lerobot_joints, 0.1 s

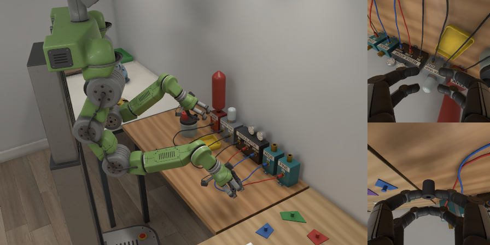R joints 15 -29 42 88 26 -74 -78, 523 -294 82, 61 -8 -79, 13 99 0, 17, tips 19 -17 131, 18 17 130, -18 6 131, -18 -6 131. L joints -10 -13 17 122 148 103 98, 513 120 192, 64 -11 -76, -34 84 -41, 33, tips 18 25 131, 18 -24 131, -18 -25 131, -18 25 131. Torso joints 737. Base. Camera 68 -1335 1061, 20 84 -51, 97 -26 -5
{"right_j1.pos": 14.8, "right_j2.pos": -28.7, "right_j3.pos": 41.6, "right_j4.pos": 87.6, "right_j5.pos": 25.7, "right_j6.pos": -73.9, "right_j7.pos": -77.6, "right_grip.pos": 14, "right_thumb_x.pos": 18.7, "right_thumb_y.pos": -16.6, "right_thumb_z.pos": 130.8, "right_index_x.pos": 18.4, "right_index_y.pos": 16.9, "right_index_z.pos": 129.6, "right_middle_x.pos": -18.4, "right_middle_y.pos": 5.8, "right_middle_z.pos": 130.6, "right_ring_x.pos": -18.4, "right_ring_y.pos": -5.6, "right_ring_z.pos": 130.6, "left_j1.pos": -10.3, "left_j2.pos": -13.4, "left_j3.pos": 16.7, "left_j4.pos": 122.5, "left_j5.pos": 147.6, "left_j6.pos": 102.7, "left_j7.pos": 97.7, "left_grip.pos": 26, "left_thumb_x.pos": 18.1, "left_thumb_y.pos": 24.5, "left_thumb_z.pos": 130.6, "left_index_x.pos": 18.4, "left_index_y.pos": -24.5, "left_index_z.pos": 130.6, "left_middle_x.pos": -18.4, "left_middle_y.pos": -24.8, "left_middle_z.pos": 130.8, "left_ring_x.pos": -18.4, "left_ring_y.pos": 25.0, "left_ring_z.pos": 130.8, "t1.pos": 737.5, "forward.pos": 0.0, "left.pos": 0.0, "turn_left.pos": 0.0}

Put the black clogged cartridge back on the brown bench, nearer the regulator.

{"right_j1.pos": 6.6, "right_j2.pos": -27.2, "right_j3.pos": 41.9, "right_j4.pos": 85.8, "right_j5.pos": 20.1, "right_j6.pos": -73.4, "right_j7.pos": -68.7, "right_grip.pos": 2, "right_thumb_x.pos": 18.7, "right_thumb_y.pos": -10.0, "right_thumb_z.pos": 127.5, "right_index_x.pos": 18.4, "right_index_y.pos": 7.5, "right_index_z.pos": 125.8, "right_middle_x.pos": -18.4, "right_middle_y.pos": -4.1, "right_middle_z.pos": 125.0, "right_ring_x.pos": -18.4, "right_ring_y.pos": 4.3, "right_ring_z.pos": 125.1, "left_j1.pos": -10.3, "left_j2.pos": -13.4, "left_j3.pos": 16.7, "left_j4.pos": 122.5, "left_j5.pos": 147.6, "left_j6.pos": 102.7, "left_j7.pos": 97.6, "left_grip.pos": 27, "left_thumb_x.pos": 18.1, "left_thumb_y.pos": 25.2, "left_thumb_z.pos": 131.2, "left_index_x.pos": 18.4, "left_index_y.pos": -24.4, "left_index_z.pos": 130.7, "left_middle_x.pos": -18.4, "left_middle_y.pos": -25.3, "left_middle_z.pos": 130.8, "left_ring_x.pos": -18.4, "left_ring_y.pos": 25.0, "left_ring_z.pos": 130.9, "t1.pos": 737.5, "forward.pos": 0.0, "left.pos": 0.0, "turn_left.pos": 0.0}
